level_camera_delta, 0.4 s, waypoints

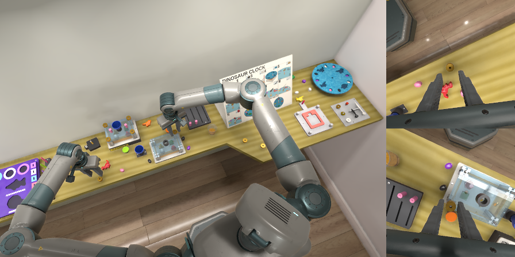R -124 1107 570, 1 100 0, -82 1 -57, 32. L -490 1111 355, 0 100 0, -100 0 -5, 38. Base. Camera 2041, -3 88 47, 100 3 0

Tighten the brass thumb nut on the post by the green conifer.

R500500500499372500500 L500500500 B500500500
